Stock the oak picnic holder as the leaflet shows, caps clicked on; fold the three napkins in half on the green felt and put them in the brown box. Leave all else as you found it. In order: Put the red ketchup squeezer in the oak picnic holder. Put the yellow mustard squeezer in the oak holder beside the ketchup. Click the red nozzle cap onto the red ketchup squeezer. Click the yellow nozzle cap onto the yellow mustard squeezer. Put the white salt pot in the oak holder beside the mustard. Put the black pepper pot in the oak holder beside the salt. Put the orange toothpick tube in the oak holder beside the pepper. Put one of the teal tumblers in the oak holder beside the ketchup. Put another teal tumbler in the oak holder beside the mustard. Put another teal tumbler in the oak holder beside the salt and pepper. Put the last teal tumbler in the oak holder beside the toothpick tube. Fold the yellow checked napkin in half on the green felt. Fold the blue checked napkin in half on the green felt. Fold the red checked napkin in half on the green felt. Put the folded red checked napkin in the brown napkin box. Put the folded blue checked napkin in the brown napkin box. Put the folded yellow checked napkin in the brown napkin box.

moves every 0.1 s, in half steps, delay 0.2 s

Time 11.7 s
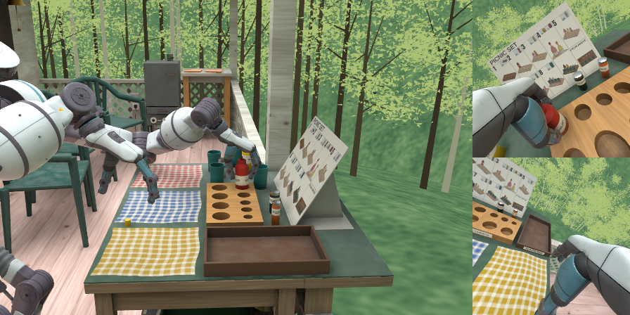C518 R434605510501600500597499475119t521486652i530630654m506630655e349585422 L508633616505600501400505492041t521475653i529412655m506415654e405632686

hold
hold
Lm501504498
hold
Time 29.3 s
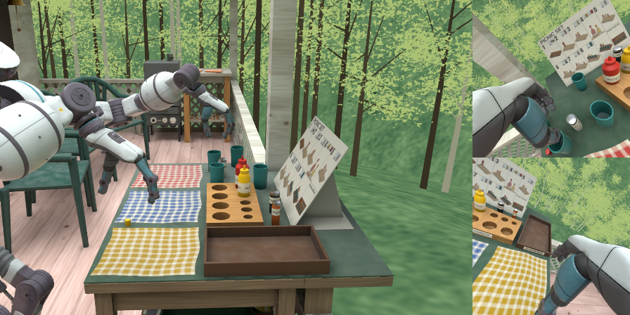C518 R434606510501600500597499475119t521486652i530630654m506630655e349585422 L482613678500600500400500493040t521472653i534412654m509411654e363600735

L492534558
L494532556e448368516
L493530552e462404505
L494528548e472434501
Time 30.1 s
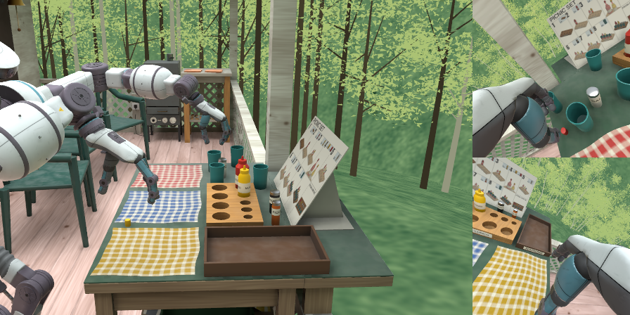C518 R434606510501600500597499475119t521486652i530630654m506630655e349586422 L479625701501600500400501493041t521472653i534412654m509411654e345565741

hold
hold
L500506500t500497500i500503500m500503500
L500512500t500498500i500501500m500501500
L500518500t501489498i499505499m500505499
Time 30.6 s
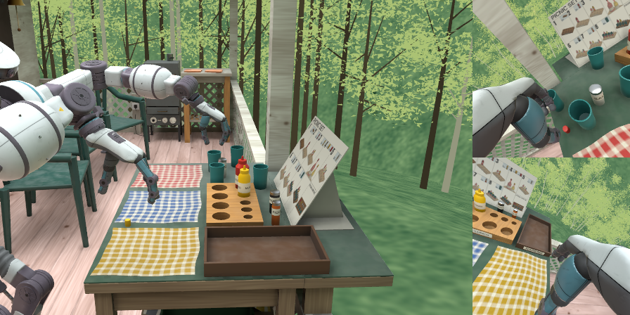C518 R434606510501600500597499475119t521486652i530630654m506630655e349585422 L479626701501600500400501493040t521472653i534412654m509411654e345565741

L500524500t500499500i500502500m500502500
L500534498t500497500i500502500m500502500
L500540498t501489498i500506499m500506499
L500546500t500501500i500499500m501500500
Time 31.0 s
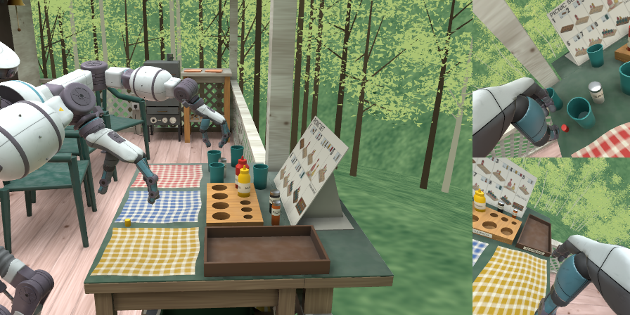C518 R434606510501600500597499475119t521486652i530630654m506630655e349585422 L479631702501600500400501493031t522466652i533416654m509415654e345566741

L500548500t499504501i500499501m500499501
L502546500
L502542498
L500534498
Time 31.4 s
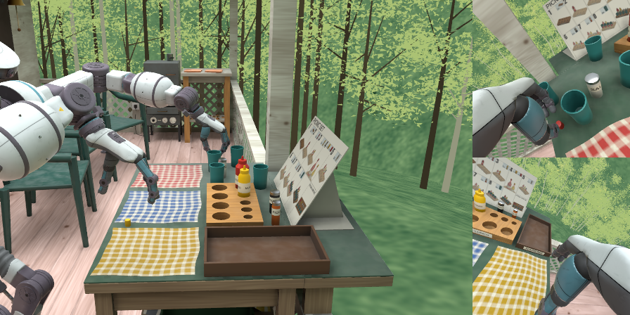C518 R434606510501600500597499475119t521486652i530630654m506630655e349585422 L479641701500600500400500493030t522466653i533416655m509416654e347569741

L500526500t500501500
L500518500
L500512500
hold
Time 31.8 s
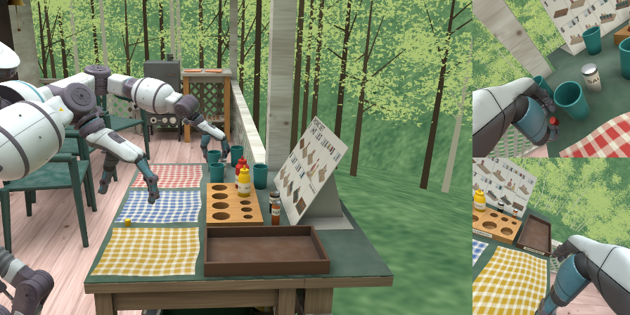C518 R434606510501600500597499475119t521486652i530630654m506630655e349585422 L479647701500600500400500493031t521468653i533416655m509416655e347571741

hold
L500500500
hold
Lt500499500i500503500m500502500
L498500498t500495500i500506500m500505500
L496500499i500506500m500505500
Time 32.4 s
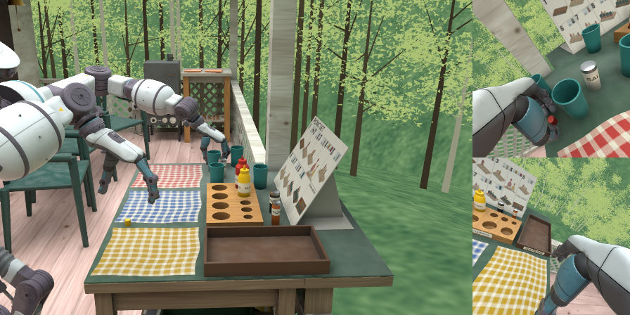C518 R434606510501600500597499475119t521486652i530630654m506630655e349585422 L479649701501600500400501493031t521468653i533417655m509416655e347571741

Lt500496500i500506499m500506499
Lt500496500i500506499m500506499
L500500500i500506500m500505500
Lt500496500m500504500
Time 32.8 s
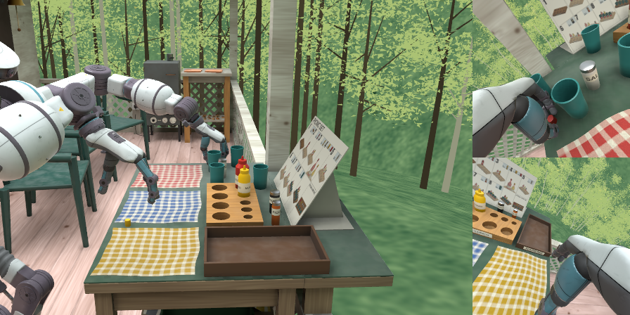C518 R434606510501600500597499475119t521486652i530630654m506630655e349585422 L479649701501600500400501493018t522463653i533425654m509423654e347570741

Lt500496500i500504500m500504500
Lt500496500i500506500m500505500
Lt500501500m501500500
Lt500496499i500502499m500501499
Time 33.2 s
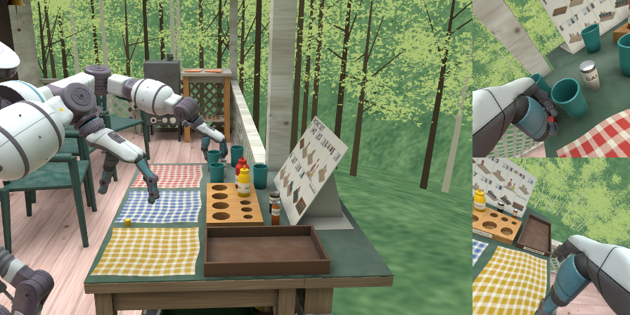C518 R434606510501600500597499475119t521486652i530630654m506630655e349585422 L479649701501600500400501493010t522459653i534430655m509428655e347570741

Lt501488496i499503497m500504497
Lt502485496i499503498m499505498
Li499504498
Lt501488497i499506498m500506498
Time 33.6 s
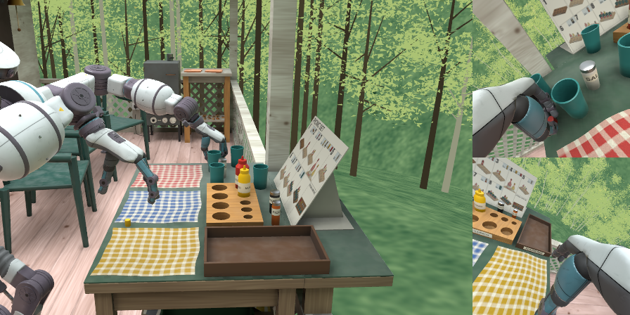C518 R434606510501600500597499475119t521486652i530630654m506630655e349585422 L479649701501600500400501493008t522457653i534431654m509428654e347570741

Lm500507497
Li498507498m500508497
Lt501488496
Lt501487496
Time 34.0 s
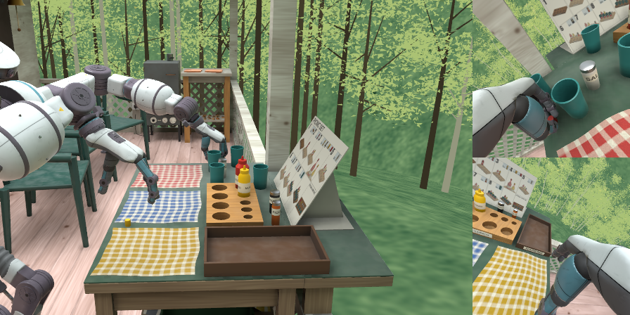C518 R434606510501600500597499475119t521486652i530630654m506630655e349585422 L479649701501600500400501493007t522457653i534431654m509428654e347570741

hold
Lt501486496
Lm499508496
L500494500
L500486500t501485495i498507497
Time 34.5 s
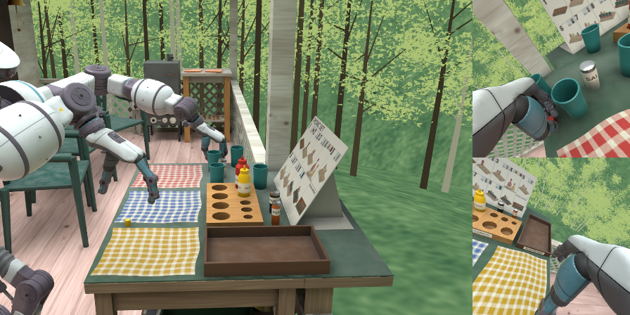C518 R434606510501600500597499475119t521486652i530630654m506630655e349585422 L479649701501600500400501493007t522457653i534431654m509428655e347570741

L500474500i498508497m500508496
L500464500
L500452500t501484495
L500442500m499509496
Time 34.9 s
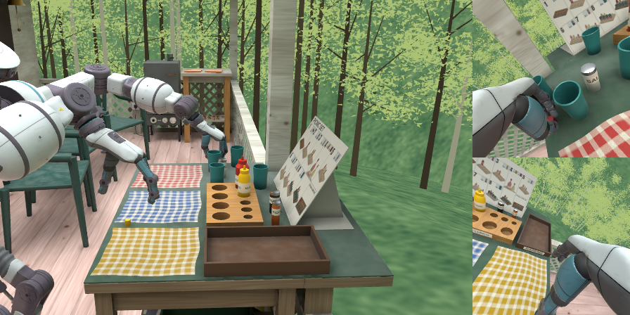C518 R434606510501600500597499475119t521486652i530630654m506630655e349585422 L479645701501600500400501493006t522456653i533431654m509428654e346568741

L500432500
L502424498
L504418489
L508424478
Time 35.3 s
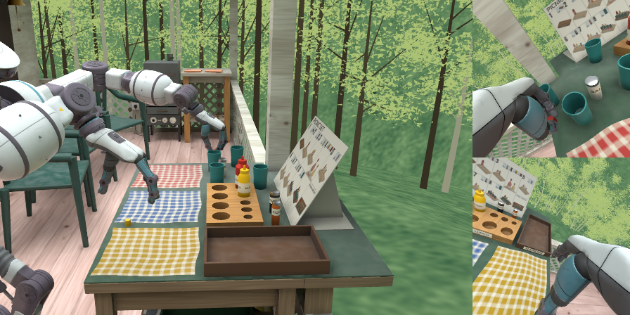C518 R434606510501600500597499475119t521486652i530630654m506630655e349585422 L479631701501600500400501493006t522456653i533431654m508429654e345565741

L512444467500500502500
L515464461
L515476459e560650485
L517482450e572644469
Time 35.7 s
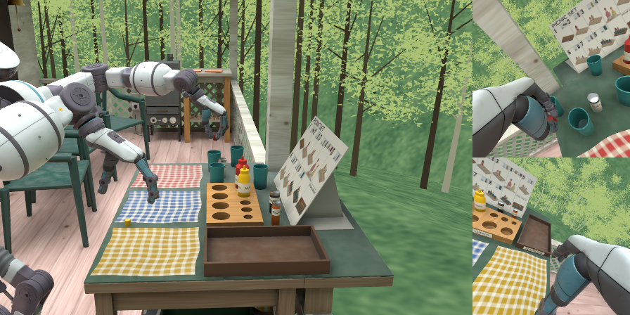C518 R434605510501600500597499475119t521486652i530630654m506630655e349585422 L480617695500600500400500493006t522456653i533431654m508429654e351578740

L522478431
L526482418
L529484415
L527484416
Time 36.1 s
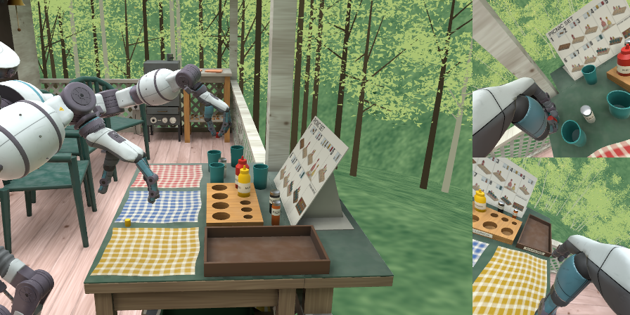C518 R434605510501600499597499475119t521486652i530630654m506630655e349585422 L484612684500600499400500493006t522456653i533431654m508429654e366603732

L526484418t500484494
L526482420
L528482418
L526484418
